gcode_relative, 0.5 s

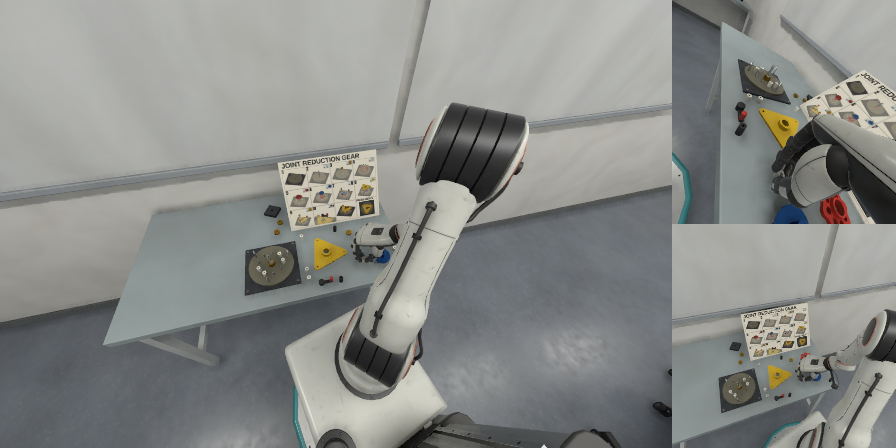R 365 -194 37, 5 4 -100, 80 59 6, 4, tips 22 53 177, 33 78 178, 9 78 178, -14 57 88, -30 56 79. Camera 8 119 804, 56 -30 -77, -47 -88 0

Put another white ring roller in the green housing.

G91 G1 X50.6 Y78.5 Z40.3 A-0.1 B-0.1 C13.1 S0.0
M100 (thumb) 0.0 2.2 -1.4
M100 (index) 0.0 -0.9 -0.1
M100 (middle) 0.1 -1.0 -0.2
M100 (ring) 0.1 1.2 -5.0
M100 (little) -1.2 1.7 -4.6
